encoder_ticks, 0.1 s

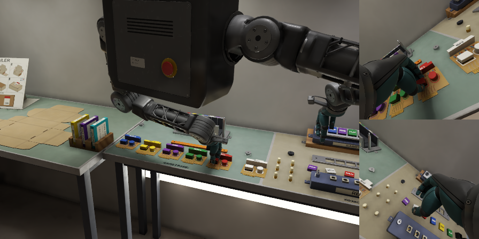R joints -16 82 -11 127 49 -39 30, 424 -327 173, 0 0 -100, 94 35 0, 36, tips 15 21 124, 24 72 125, 6 73 125, -10 40 66. L joints 23 24 -92 111 -21 -98 104, 298 21 22, 13 3 -99, -96 -26 -13, 13, tips 14 -30 124, 24 -58 125, 7 -58 124, -10 -43 56. Torso joints 441. Base. Camera -686 -541 650, 74 55 -38, 60 -80 0
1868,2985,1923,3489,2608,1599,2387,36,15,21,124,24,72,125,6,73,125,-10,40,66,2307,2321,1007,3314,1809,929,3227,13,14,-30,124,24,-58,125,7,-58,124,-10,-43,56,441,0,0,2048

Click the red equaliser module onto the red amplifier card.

1865,2988,1925,3491,2607,1601,2391,36,15,21,124,24,73,125,6,73,125,-10,40,66,2306,2329,998,3297,1823,949,3243,0,18,-62,111,21,-42,118,5,-44,117,-10,-43,56,440,0,0,2048
